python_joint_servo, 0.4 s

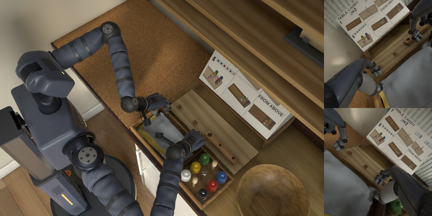R joints 84 86 -93 130 -127 42 -136, 480 -294 75, 20 8 -98, 94 27 21, 23, tips 15 28 124, 24 66 125, 6 66 126, -10 40 66, -21 39 59. L joints 102 0 -107 112 48 -88 117, 457 -101 74, 20 -4 -98, -98 4 -21, 23, tips 14 -28 124, 24 -66 125, 6 -66 125, -10 -40 66, -22 -39 60. Torso joints 696. Base. Camera 67 -691 1332, 27 42 -87, 84 -55 0
right.servo_j([1.460, 1.498, -1.615, 2.266, -2.214, 0.732, -2.370])
right.gripper.move(0.023)
right.move_thumb(0.015, 0.028, 0.124)
right.move_index(0.024, 0.066, 0.125)
right.move_middle(0.006, 0.066, 0.126)
right.move_ring(-0.010, 0.040, 0.066)
right.move_little(-0.021, 0.039, 0.059)
left.servo_j([1.781, 0.002, -1.873, 1.962, 0.846, -1.532, 2.051])
left.gripper.move(0.023)
left.move_thumb(0.014, -0.028, 0.124)
left.move_index(0.024, -0.066, 0.125)
left.move_middle(0.006, -0.066, 0.125)
left.move_ring(-0.010, -0.040, 0.066)
left.move_little(-0.022, -0.039, 0.060)
torso.move(0.696)
base.move(0.000, 0.000, 0.000)

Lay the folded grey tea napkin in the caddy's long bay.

right.servo_j([1.513, 1.500, -1.559, 2.272, -2.077, 0.818, -2.442])
right.gripper.move(0.030)
right.move_thumb(0.015, 0.024, 0.124)
right.move_index(0.024, 0.069, 0.125)
right.move_middle(0.006, 0.068, 0.126)
right.move_ring(-0.010, 0.040, 0.065)
left.servo_j([1.817, 0.021, -1.808, 1.971, 0.918, -1.550, 2.003])
left.gripper.move(0.030)
left.move_thumb(0.015, -0.024, 0.124)
left.move_index(0.024, -0.068, 0.125)
left.move_middle(0.006, -0.069, 0.125)
left.move_little(-0.021, -0.039, 0.060)
